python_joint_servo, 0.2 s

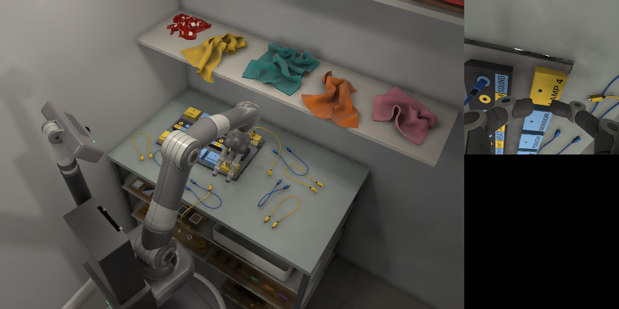R joints -9 21 2 92 -15 87 137, 565 147 72, -14 16 -98, -90 -43 6, 21, tips 0 -23 158, 30 125 157, 0 21 160, -30 124 157. Torso joints 533. Base. Camera -233 -691 1381, 46 48 -74, 73 -69 0
arm.servo_j([-0.153, 0.374, 0.039, 1.612, -0.257, 1.513, 2.384])
arm.gripper.move(0.021)
arm.move_thumb(0.000, -0.023, 0.158)
arm.move_index(0.030, 0.125, 0.157)
arm.move_middle(0.000, 0.021, 0.160)
arm.move_ring(-0.030, 0.124, 0.157)
torso.move(0.533)
base.move(0.000, 0.000, 0.000)

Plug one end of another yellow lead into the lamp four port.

arm.servo_j([-0.154, 0.358, 0.053, 1.634, -0.287, 1.512, 2.304])
arm.gripper.move(0.017)
arm.move_thumb(0.000, -0.021, 0.157)
arm.move_index(0.030, 0.122, 0.160)
arm.move_middle(0.000, 0.017, 0.158)
arm.move_ring(-0.030, 0.121, 0.159)
